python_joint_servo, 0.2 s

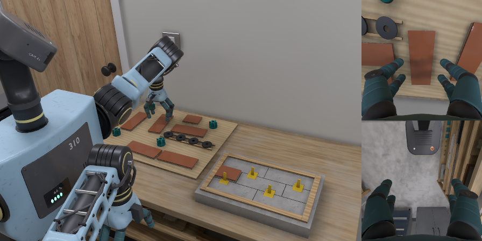R joints 91 24 -80 128 98 -98 15, 284 -21 212, 0 0 -100, 0 100 0, 112, tips 19 -66 131, 19 66 131, -19 66 131, -19 -66 131. L joints 151 72 73 74 -121 -57 -133, -88 698 59, 0 0 -100, -99 -10 0, 70, tips 19 43 131, 19 -43 131, -19 -43 131, -19 43 131. Torso joints 748. Base. Camera 676 -406 832, -44 73 -52, 88 47 -7
right.servo_j([1.593, 0.413, -1.390, 2.229, 1.704, -1.707, 0.256])
right.gripper.move(0.112)
right.move_thumb(0.019, -0.066, 0.131)
right.move_index(0.019, 0.066, 0.131)
right.move_middle(-0.019, 0.066, 0.131)
right.move_ring(-0.019, -0.066, 0.131)
left.servo_j([2.627, 1.249, 1.271, 1.292, -2.117, -0.995, -2.325])
left.gripper.move(0.070)
left.move_thumb(0.019, 0.043, 0.131)
left.move_index(0.019, -0.043, 0.131)
left.move_middle(-0.019, -0.043, 0.131)
left.move_ring(-0.019, 0.043, 0.131)
torso.move(0.748)
base.move(0.000, 0.000, 0.000)

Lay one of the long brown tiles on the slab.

left.servo_j([2.630, 1.299, 1.309, 1.256, -2.124, -0.952, -2.310])
